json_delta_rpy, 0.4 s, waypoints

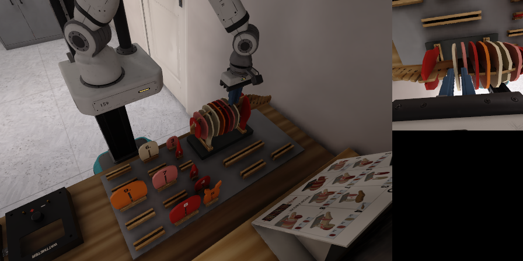R 426 351 983, 0 0 -100, -5 -100 0, 12. Base. Camera 853 -107 1495, -55 38 -74, 55 84 3

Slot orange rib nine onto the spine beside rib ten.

{"arm": {"position": {"x": 10.5, "y": -80.3, "z": 24.1}, "rotation": {"roll": 0.1, "pitch": 0.0, "yaw": -15.9}}, "base": {"forward": -0.5, "left": 0.0, "turn_left": 0.0}}
